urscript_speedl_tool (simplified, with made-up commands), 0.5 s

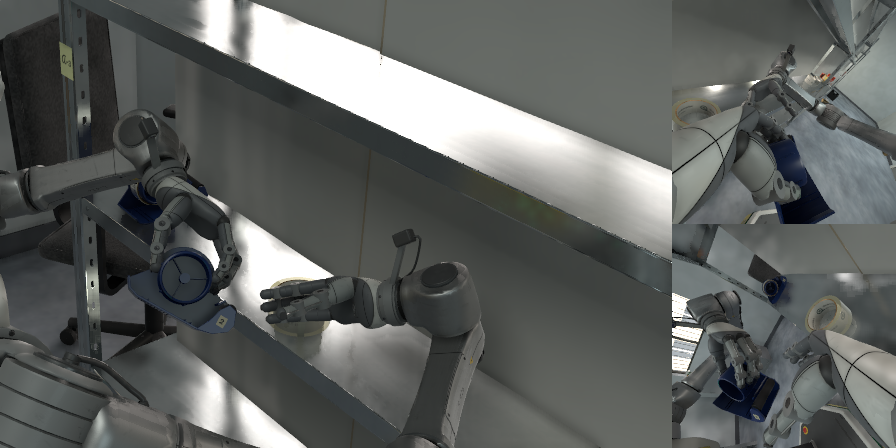R -29 724 1143, -96 10 -27, -19 46 87, 104, tips 9 -10 133, 25 112 135, 7 113 135, -11 113 131. L -153 685 1152, -11 45 -88, -97 -24 0, 65, tips 12 -10 134, 26 -91 135, 7 -92 135, -11 -94 131. Camera 849, 3 46 89, 100 -7 0

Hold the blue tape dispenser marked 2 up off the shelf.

right: speedl(in_tool([-0.002, 0.009, 0.117, 0.00, 0.01, -0.10]), a=5)
right: rq_move(31)
right: set_thumb([0.003, 0.015, 0.000])
right: set_index([0.000, -0.016, 0.000])
right: set_middle([0.000, -0.019, 0.000])
right: set_ring([0.000, -0.019, 0.000])
left: speedl(in_tool([0.000, 0.000, 0.000, 0.00, 0.00, 0.00]), a=5)
left: rq_move(132)
left: set_thumb([0.000, 0.000, 0.000])
left: set_index([0.000, 0.000, 0.000])
left: set_middle([0.000, 0.000, 0.000])
left: set_ring([0.000, 0.000, 0.000])
